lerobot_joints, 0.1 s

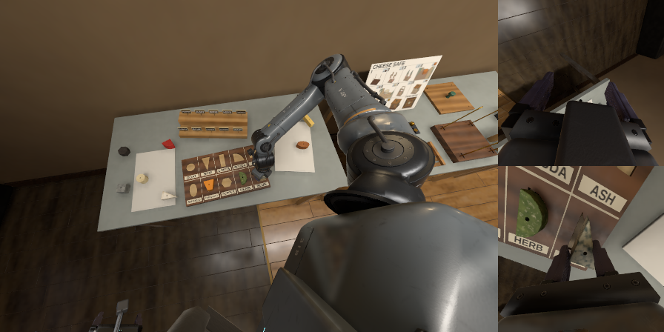R joints 60 64 -110 116 -50 -31 -35, 269 -308 56, 0 0 -100, -20 -98 0, 40. L joints -14 -5 19 131 -3 -84 88, 409 374 215, 49 17 -85, 83 22 52, 94. Torso joints 558. Base. Head -60 69. Camera 188 -48 865, 18 -32 -93, -87 -50 0
{"right_j1.pos": 59.5, "right_j2.pos": 63.8, "right_j3.pos": -109.9, "right_j4.pos": 116.5, "right_j5.pos": -50.2, "right_j6.pos": -31.5, "right_j7.pos": -35.1, "right_grip.pos": 42, "left_j1.pos": -14.1, "left_j2.pos": -5.4, "left_j3.pos": 19.4, "left_j4.pos": 130.6, "left_j5.pos": -3.3, "left_j6.pos": -84.1, "left_j7.pos": 88.4, "left_grip.pos": 100, "t1.pos": 558.1, "forward.pos": 0.0, "left.pos": 0.0, "turn_left.pos": 0.0, "pan.pos": -60.1, "tilt.pos": 68.6}

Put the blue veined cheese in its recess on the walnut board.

{"right_j1.pos": 59.1, "right_j2.pos": 62.4, "right_j3.pos": -109.8, "right_j4.pos": 116.1, "right_j5.pos": -50.4, "right_j6.pos": -32.1, "right_j7.pos": -34.4, "right_grip.pos": 39, "left_j1.pos": -14.0, "left_j2.pos": -5.5, "left_j3.pos": 19.5, "left_j4.pos": 130.6, "left_j5.pos": -3.3, "left_j6.pos": -84.1, "left_j7.pos": 88.4, "left_grip.pos": 100, "t1.pos": 558.2, "forward.pos": 0.0, "left.pos": 0.0, "turn_left.pos": 0.0, "pan.pos": -60.1, "tilt.pos": 68.6}
